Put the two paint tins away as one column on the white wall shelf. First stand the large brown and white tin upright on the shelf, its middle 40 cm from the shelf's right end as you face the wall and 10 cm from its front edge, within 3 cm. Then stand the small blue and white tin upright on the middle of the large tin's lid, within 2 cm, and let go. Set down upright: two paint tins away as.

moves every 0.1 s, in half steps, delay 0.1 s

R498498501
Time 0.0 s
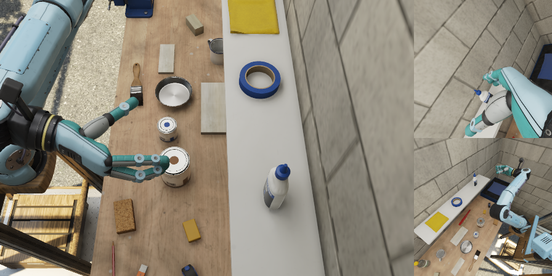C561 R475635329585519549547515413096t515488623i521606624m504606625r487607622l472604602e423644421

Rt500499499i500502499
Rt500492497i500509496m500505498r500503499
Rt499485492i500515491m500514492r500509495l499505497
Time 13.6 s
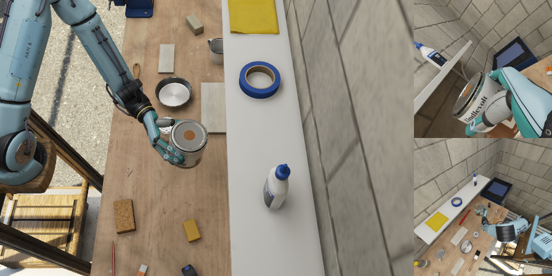C561 R486730381597512480480499402096t514489623i520608623m502604625r487604622l472605601e398643437

R515352473500498494500t504536504i500488504m503484501
R514350475498496494500
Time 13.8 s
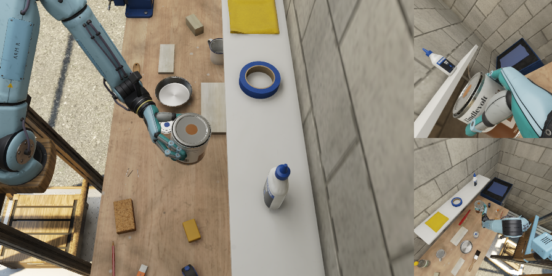C561 R488719379597510480480500402096t514489623i520608623m502604625r487604622l472605601e394634428

R512352478498496494500
R517352479498496494500
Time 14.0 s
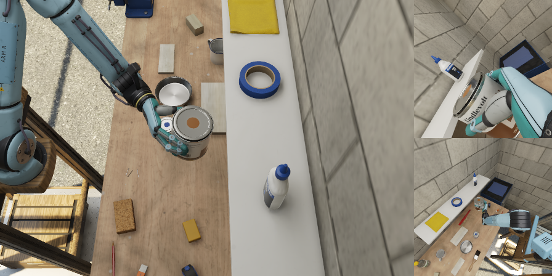C561 R489707377598509481481500402096t514489623i520608623m503604625r487604622l472605601e389626417

R525356480498498494500e451436373
R548366480498496492500e470460405
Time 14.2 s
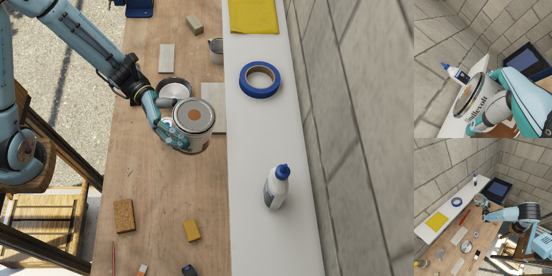C561 R490695376598508482482499402096t514489623i520608623m503604625r487604622l472605601e385620406

R574386483498496492500e493482448
R604416485498496492500
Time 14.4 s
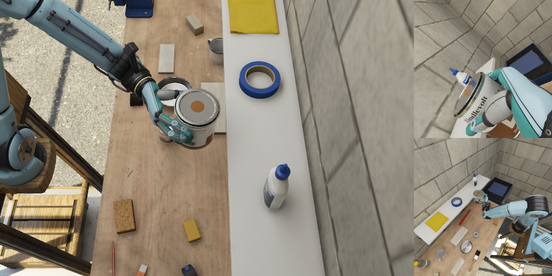C561 R494685374598507483483499401096t514489623i520608623m503604625r487604622l472605601e383617400

R625450487498496492500
R637480492498496492500t504536504i499489503m502483501
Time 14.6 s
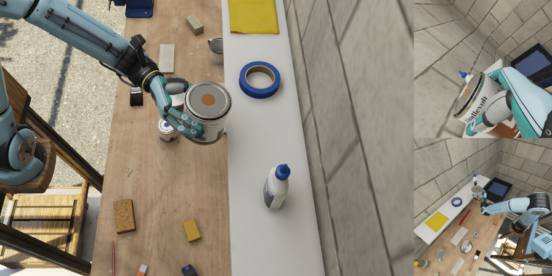C561 R503678373599505484484499401096t514489623i520608623m503604625r487604622l472605601e386619402

R642502494498496494500
R634514495499496496500
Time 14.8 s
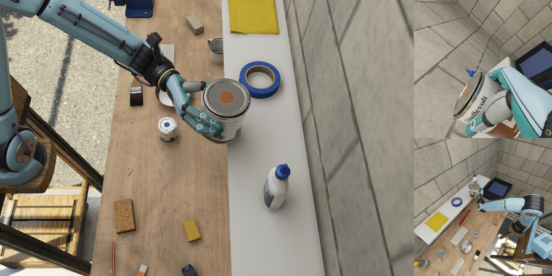C561 R514677372599502485485499401096t514489623i520608623m503603625r487604622l472605601e394623409

R619518495499496496500e597568563
R593516496
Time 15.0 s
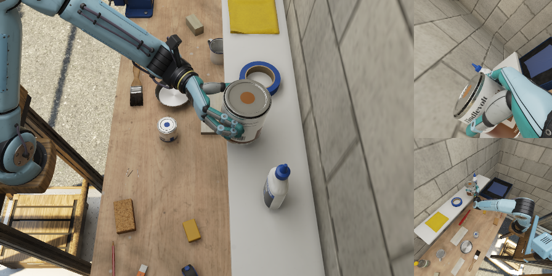C561 R525678372599501486486498401096t513488623i520608623m503603625r487604622l472605601e402629414

R568510497
R539506499
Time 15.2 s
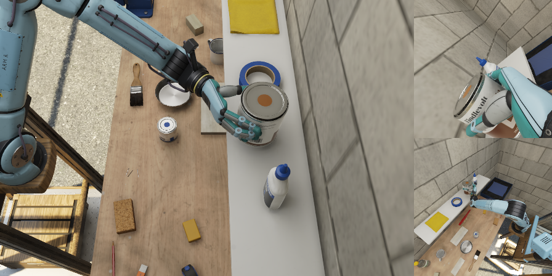C561 R533680371599500486486498401096t513488623i520608623m503603625r487604622l472605601e407633417

hold
hold
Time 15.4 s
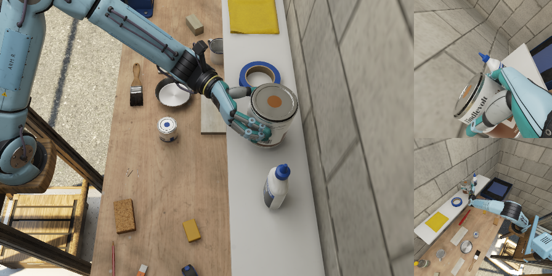C561 R536680371599500487487498401096t513488623i520608623m503603625r487604622l472605601e409634418

R498496499t505536504i499490503r500496501
hold
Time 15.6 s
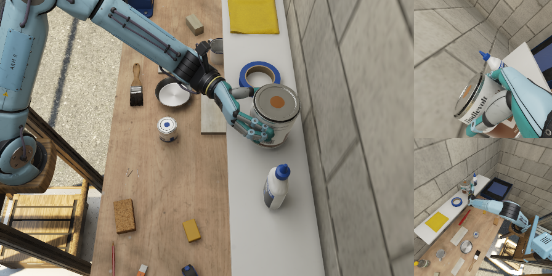C561 R537681371599500487487498401096t513488623i519609623m503603625r486604622l472605601e410634418

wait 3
R496494499
hold
hold
R494508502499500498500
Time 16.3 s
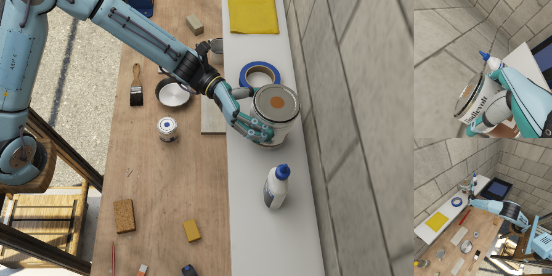C561 R536681371599501487487498401096t513488623i519609623m503603625r486604622l472605601e409634418

R494522502501500496500
R494532502
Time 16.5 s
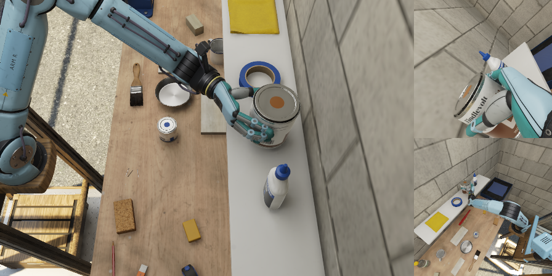C561 R536681371599500487487498401096t513488623i519609623m503603625r486604622l472605601e410635419

R496530501
R496524501499500498500
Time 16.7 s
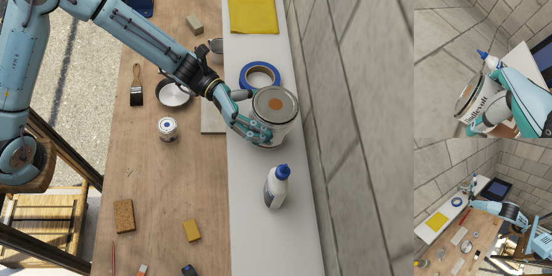C561 R536684371599499487487499401096t513488623i519609623m503603625r486604622l472605601e411636420

R496520501499500498500
R496518501
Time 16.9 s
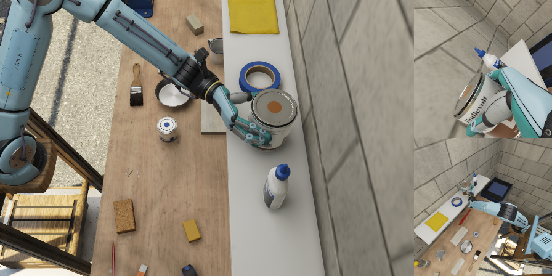C561 R536687371599499487487499401096t513488623i519609623m503603625r486604622l472605601e412637421

R496516501499500498500
R496510501
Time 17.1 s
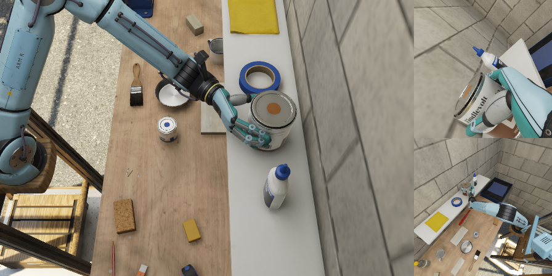C561 R536688372599498487487499401096t513488623i519609623m503603625r486604622l472605601e413638422

hold
hold
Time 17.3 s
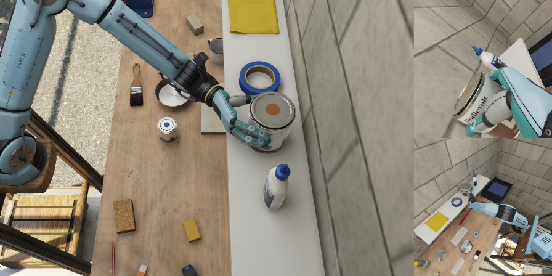C561 R536689372599498487487498401096t514488623i520609623m504603626r487604623l472605601e413639422

hold
hold
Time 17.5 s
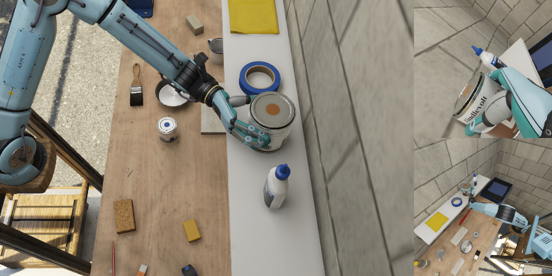C561 R536689372599498487487498401096t516488623i521608623m504604626r487604622l472605601e414639422

Rt501518504i500495502m500491501r500498500
R498498499t499500500i500501500m499500500r500501500
R498496499m500501500l500501500
R496494499t499500500i499502499r500501500l500501499
R482492501t500501500m500501500l500501499
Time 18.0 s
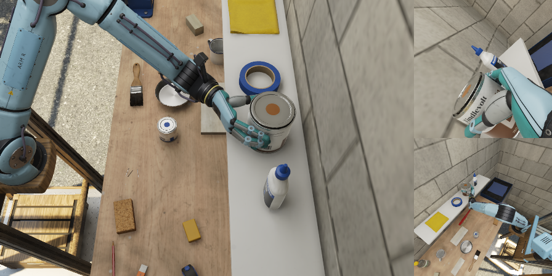C561 R536689372599498487487498401096t515485622i521609623m504605625r487605622l472606601e413639422

R464490504t500501500i500502499m500501500r500502499l500503498
R434486509t501496498i500506496m500505498r500505497l500505497
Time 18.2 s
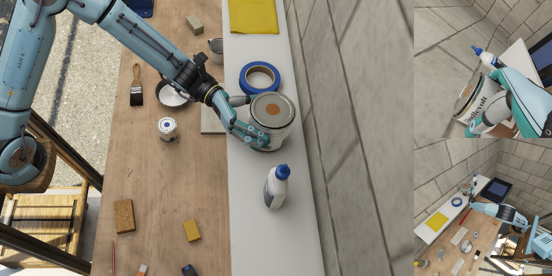C561 R535689372599498487487498401096t515486622i520609623m504605625r487605622l472604602e412637422

R408482512t500492496i501510494m500508496r500508495l500508494e428454481
R382480517501500502500t500491495i501511494m500510494r500511494l499510492e408442468
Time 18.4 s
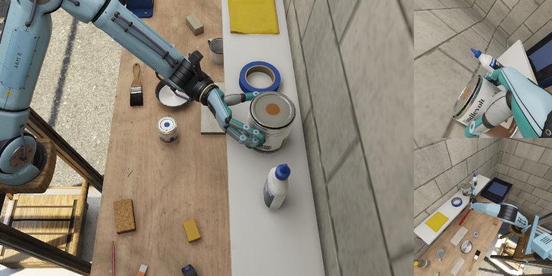C561 R530688373599498487487498401096t515484621i520610622m504608624r487608620l472609599e407634420

R367478524500498506500t498492495i501510493m500510494r501508495l499508493e394432450
R361480532498494515500i500504496r501508495
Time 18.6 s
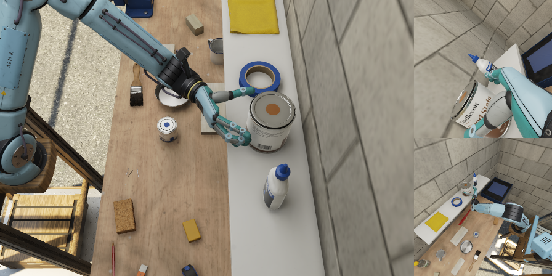C561 R520686374599498487487498401096t515478618i521615620m504615620r487615616l472614595e399629417

R362488540497490526500t500498498r500504498l499504496
R375514549497488534500t501499499i500501498r500501499l500503497
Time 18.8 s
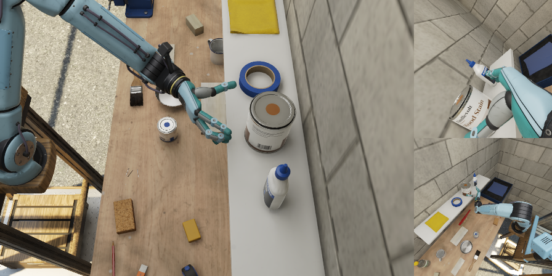C561 R509685377599502489489497401096t514475616i521618618m503619618r488620614l472616593e389622409

R391544556497486540500i501501499l500502498
R418576561497486538500
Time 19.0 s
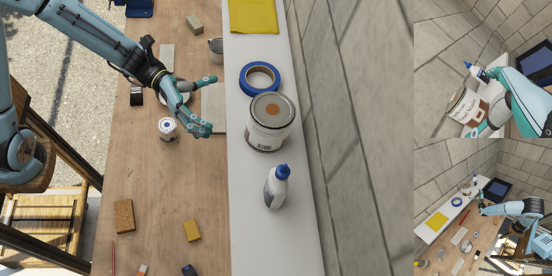C561 R499686381599512492492496400096t515475615i521619617m503620618r488620614l472618592e382617401

R439598563496486537500l500499501
R460614564495486535500e498522559
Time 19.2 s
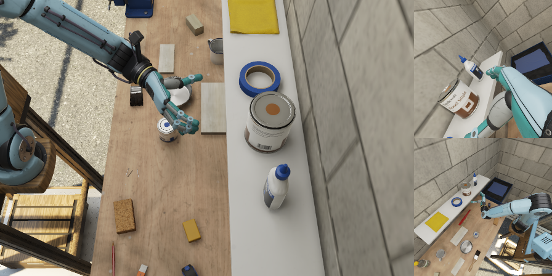C561 R493693386597522496497495400096t515475615i521619617m503620618r488619613l472617592e381617400

R470622563496486537500e508530577
R472624560496486537500e511534580
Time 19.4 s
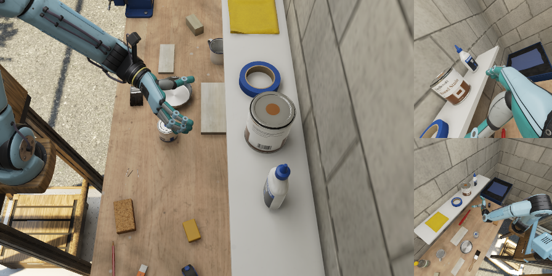C561 R490702391595531499501493400096t515475615i521619617m503620618r488619613l472616593e381619406

R469624559497486538500e513534573
R465622558497486538500
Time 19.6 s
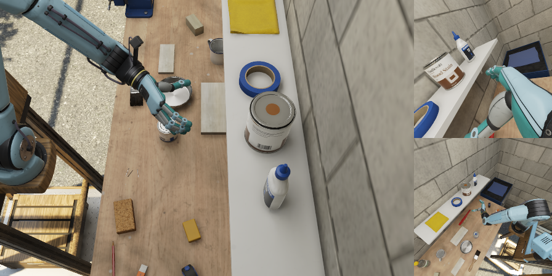C561 R488713396591541502506492400096t515475615i521619617m503620618r488619613l472616593e382622412

R461620559497486538500
R454618557496486537500
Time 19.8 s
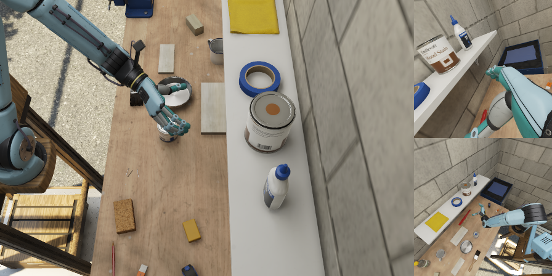C561 R485723401586550505510492401096t515475615i521619617m503620618r488619613l472616593e383625418

R448618557498488536500
R441616557498488536500
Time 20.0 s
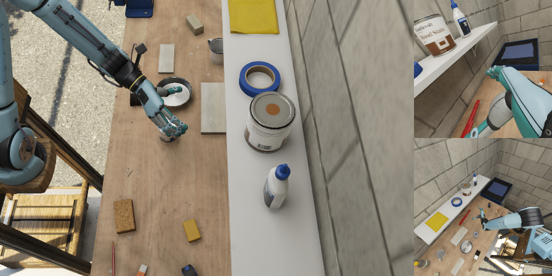C561 R481733406581558507515492401096t515475615i521619617m503620618r488619613l472616593e384628423

R438614558497488534500e505540559
R435612556497488534500e503542560
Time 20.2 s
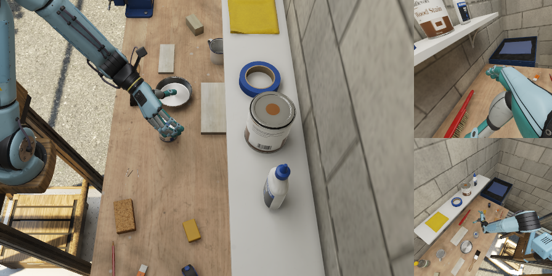C561 R476743411575566509518493402096t515475615i521619617m503620618r488619613l472616593e385631427

R433610557497488534500
R431608555497488534500
